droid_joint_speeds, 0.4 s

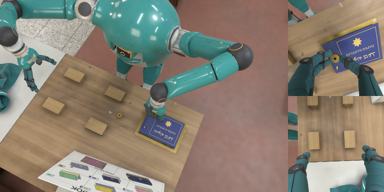R joints 82 87 -23 111 -65 100 -126, 446 -260 153, 2 33 -95, 100 -2 1, 126, tips 0 -75 145, 12 74 147, -12 74 147. L joints 2 137 33 125 -56 66 116, 383 245 78, -1 0 -100, 44 90 -1, 16, tips 0 16 144, 12 -16 146, -12 -17 146. Torso joints 366. Base. Camera 778 312 1127, -40 -13 -91, -40 91 5

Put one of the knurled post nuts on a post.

[-0.01, 0.00, 0.00, 0.00, 0.00, 0.00, 0.00, 0.00, 0.000, 0.000, 0.000, 0.000, 0.000, 0.000, 0.000, 0.000, 0.000, -0.01, 0.06, 0.01, 0.10, -0.02, -0.10, 1.48, 1.00, 0.000, 0.000, 0.000, 0.000, 0.000, 0.000, 0.000, 0.000, 0.000, 0.002, 0.000, 0.000, 0.000]
